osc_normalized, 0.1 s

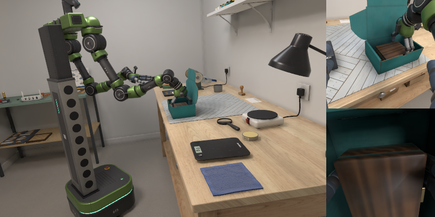R 390 -681 900, 0 0 -100, -82 58 0, 98, tips 0 -57 145, 12 58 147, -12 58 147. L 364 -381 1076, 41 -88 -24, -91 -42 0, 126, tips 0 75 145, 12 -74 147, -12 -74 147. Base. Camera -604 -1694 1323, 61 74 -28, 75 -66 -10

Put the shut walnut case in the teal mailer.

[-0.005, -0.001, 0.003, 0.000, 0.000, 0.000, -0.66, 0.000, -0.006, -0.005, 0.000, 0.007, 0.000, 0.000, 0.010, -0.005, 0.000, 0.000, 0.000, 0.000, 0.000, 0.000, -1.00, 0.000, 0.000, 0.000, 0.000, 0.000, 0.000, 0.000, 0.000, 0.000, 0.000, 0.000, 0.000]
